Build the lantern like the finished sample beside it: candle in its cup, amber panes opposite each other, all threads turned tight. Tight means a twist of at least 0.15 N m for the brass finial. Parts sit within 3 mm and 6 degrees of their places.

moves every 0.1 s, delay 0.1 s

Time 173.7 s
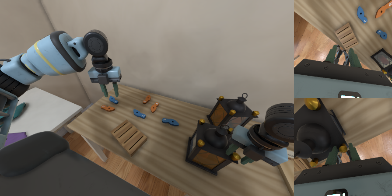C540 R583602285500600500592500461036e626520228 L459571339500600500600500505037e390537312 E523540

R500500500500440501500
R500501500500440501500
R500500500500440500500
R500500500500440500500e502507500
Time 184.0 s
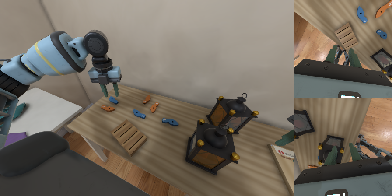C540 R605572278499600500512500401060e630512206 L459571340500600500600500505037e390538312 E523540

R507493498500493500540
R502499499500498499540
R500501500500500499532
hold
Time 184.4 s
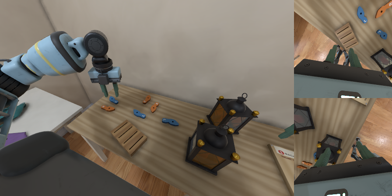C540 R606571278500600500516500401096e630512205 L459571340500600500600500505037e390538312 E523540

hold
R500500500
hold
hold
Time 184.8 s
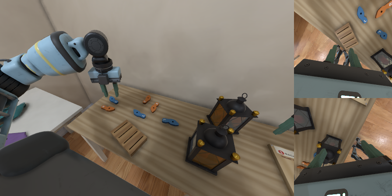C540 R606572278500600500515500401110e630512205 L459571340500600500600500505037e390538312 E523540

hold
hold
hold
hold
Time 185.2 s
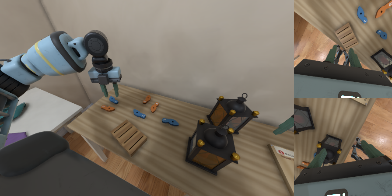C540 R606571278500600500515500401110e630512205 L459571340500600500600500505037e390538312 E523540

hold
hold
hold
hold
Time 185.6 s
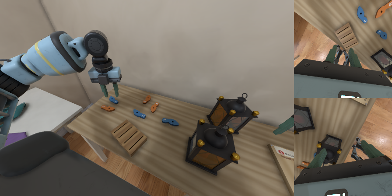C540 R606571278500600500515500401110e630512205 L459571340500600500600500505037e390538312 E523540

done
